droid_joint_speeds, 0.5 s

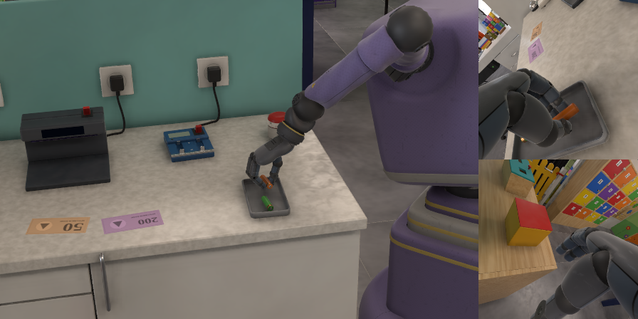R joints 135 7 -76 95 -95 104 -94, 479 31 323, 0 0 -100, 100 0 0, 83, tips 17 -11 104, 26 92 107, 7 92 107. L joints 54 134 -82 131 43 -33 95, 273 613 31, 0 -1 -100, -57 -82 1, 8, tips 17 -29 105, 26 -52 106, 7 -52 106. Torso joints 183. Camera -618 1953 915, 52 -72 -46, -82 -57 -3

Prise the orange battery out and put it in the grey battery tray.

[0.00, 0.00, 0.00, 0.00, 0.00, 0.00, 0.00, 0.00, 0.000, 0.000, 0.000, 0.000, 0.000, 0.000, 0.000, 0.000, 0.000, 0.05, -0.06, -0.07, -0.01, -0.10, -0.03, 0.05, 1.00, 0.000, 0.000, 0.000, 0.000, 0.000, 0.000, 0.000, 0.000, 0.000, 0.000]
